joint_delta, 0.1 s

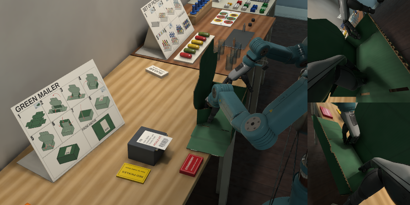R joints 27 22 -43 117 23 -89 25, 397 -73 906, -14 -3 -99, 87 46 -14, 96, tips 15 -13 123, 21 102 125, 5 108 126. L joints 43 39 -62 102 46 -51 -9, 467 122 869, 16 9 -98, -49 87 0, 0, tips 18 -38 124, 20 -50 124, 4 -48 122. Torso joints 372. Base. Camera 68 1526 1912, 35 -75 -55, -91 -42 0

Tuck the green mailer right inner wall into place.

R503502498497501505492500t500503501i500496500m498493500 L496499497494501506496500t505474489i500520489m500505497
